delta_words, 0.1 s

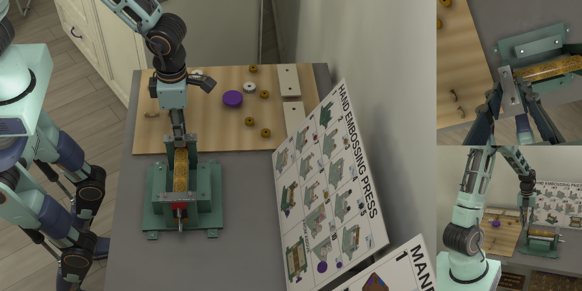R -122 901 820, 1 100 -2, 2 -2 -100, 30. Base. Camera 1046, -3 76 65, 100 3 0

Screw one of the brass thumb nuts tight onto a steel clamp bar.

R right 10 up 31 away 5 ccw 1 open 8 B500500500
